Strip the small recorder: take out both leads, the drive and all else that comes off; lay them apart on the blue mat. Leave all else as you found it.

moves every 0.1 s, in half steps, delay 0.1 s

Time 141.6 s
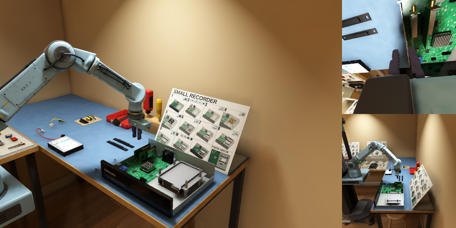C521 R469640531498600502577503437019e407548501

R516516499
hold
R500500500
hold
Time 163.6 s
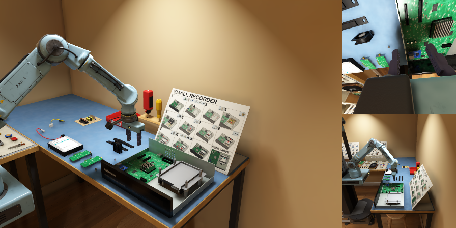C521 R461639522500600500578500437052e401539498

R563506436
R546516453
R527522473
R511514492
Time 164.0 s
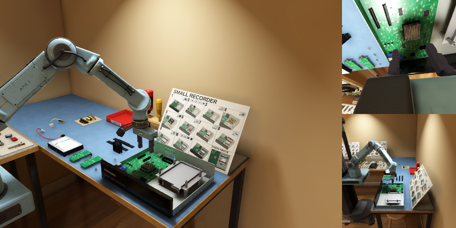C521 R475641508500600500578500437052e411542492

R504504496
hold
hold
hold
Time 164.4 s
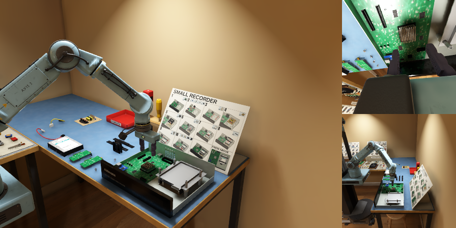C521 R476643508500600500578500437052e412543491

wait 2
R500526500
R500552500
R500568500
R500564500e520538514
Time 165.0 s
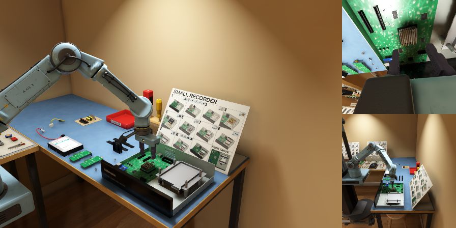C521 R476648508500600500578500437052e414546492

R501552499e517532512
R503536497e514522506
R503518497e508512500
R503504497e503506500
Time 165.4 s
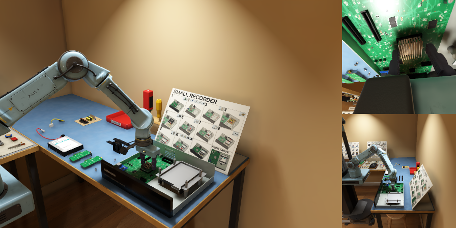C521 R476659507500600500578500437052e418552494

hold
hold
hold
R500500500501500501460
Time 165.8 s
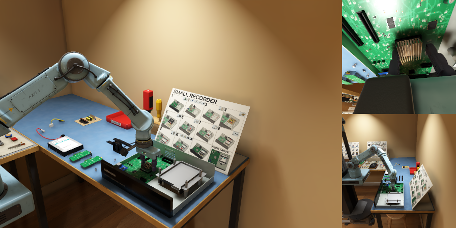C521 R476660507500600500578500437052e418553494

R500500500501500501460
R500500500500500500460
R500500500499500499460
R500500500500500500490
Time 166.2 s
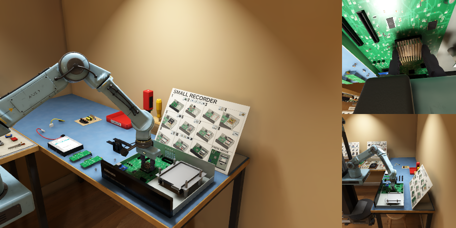C521 R476660507500600500578500437041e418553494

R500500500500500500490
R499500501500500500490
hold
hold
hold
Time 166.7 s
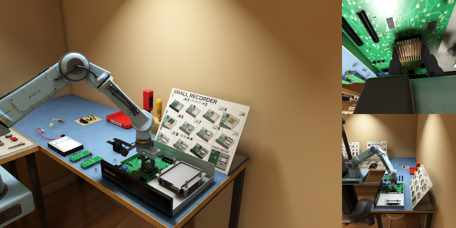C521 R476660507500600500578500437041e418553494

hold
R499492501
R497480503
R489462508
R473456518
R447466535
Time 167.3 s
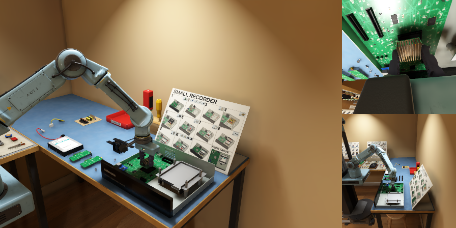C521 R475655508500600500578500437041e416550494

R422478551
R407492560
R406500561
R407506560
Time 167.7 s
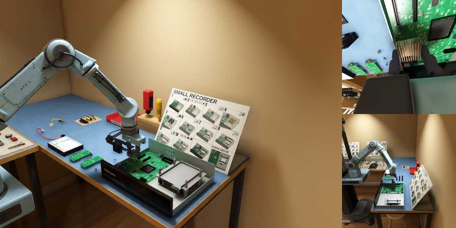C521 R458651519500600500578500437041e405543498

R407512560e436494540
R409520558
R412526555
R432536544
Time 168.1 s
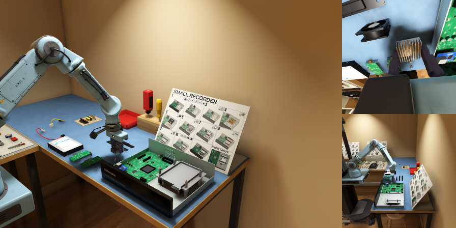C521 R438654532500600500578500437041e391541507

R450544532
R474540517
R493528504
R501514499
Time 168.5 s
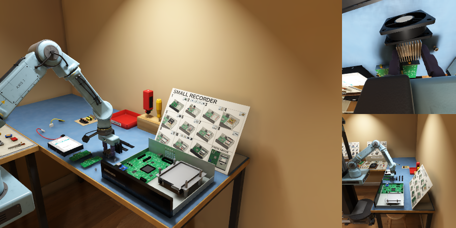C521 R429662537500600500578500437041e386545513

hold
hold
R500502500500500500510
R500502500500500500509
